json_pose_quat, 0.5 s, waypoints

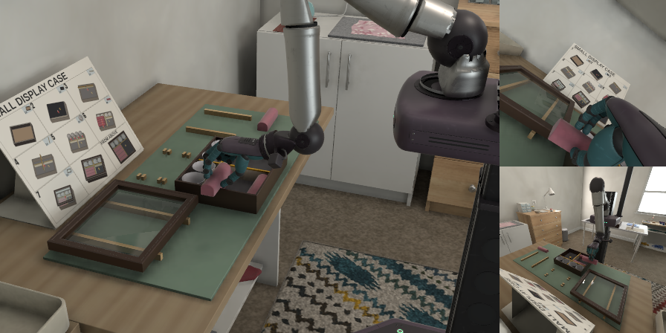R 533 150 904, 50 9 -86, 87 3 50, 26, tips 14 25 124, 24 66 126, 6 66 125, -10 41 60, -22 40 54. Base. Camera 55 1248 1599, 30 -82 -49, -94 -34 0
{"arm": {"position": [0.533, 0.150, 0.904], "rotation": [0.155, 0.666, 0.699, 0.211], "gripper": 0.026, "thumb": [0.014, 0.025, 0.124], "index": [0.024, 0.066, 0.126], "middle": [0.006, 0.066, 0.125], "ring": [-0.010, 0.041, 0.060], "little": [-0.022, 0.040, 0.054]}, "base": [0.000, 0.000, 0.000]}

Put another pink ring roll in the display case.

{"arm": {"position": [0.529, 0.078, 0.905], "rotation": [0.151, 0.684, 0.674, 0.236], "gripper": 0.012, "thumb": [0.015, 0.032, 0.123], "index": [0.023, 0.061, 0.125], "middle": [0.006, 0.063, 0.124], "little": [-0.021, 0.040, 0.054]}}
